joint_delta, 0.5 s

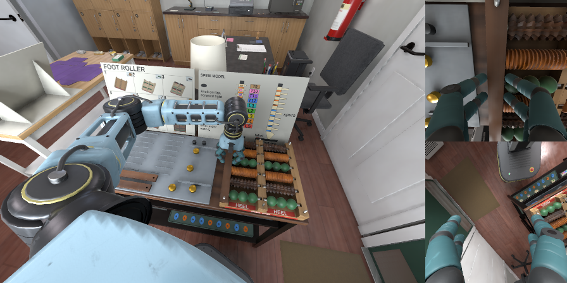R joints 122 84 -91 132 113 -110 -29, 316 -301 263, 0 0 -100, 16 99 0, 112, tips 19 -66 131, 19 66 131, -19 66 131, -19 -66 131. L joints 71 49 -78 109 -103 91 -7, 444 178 59, 0 0 -100, 40 -91 0, 28, tips 19 22 131, 19 -23 131, -19 -23 131, -19 21 131. Torso joints 613. Base. Head 33 49. Camera 118 42 550, 55 36 -75, 55 -84 0

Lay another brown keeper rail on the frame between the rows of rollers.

L525500520508528532505508t500504500i500496500m500496500r500505501 B500500500
